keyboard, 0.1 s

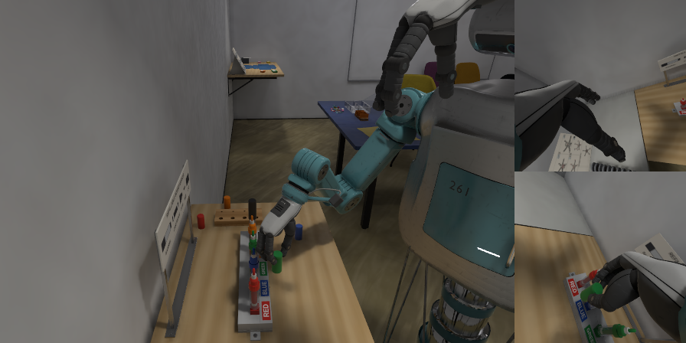R 43 500 599, 0 100 0, -82 0 -57, 17, tips 15 29 124, 24 62 125, 7 61 125. L 189 82 382, 0 100 0, 85 0 53, 96, tips 15 12 123, 21 -106 124, 4 -106 125. Base. Camera 1465, 0 43 90, 100 1 0

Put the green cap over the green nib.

R> a10 r12 w17 q1 x15
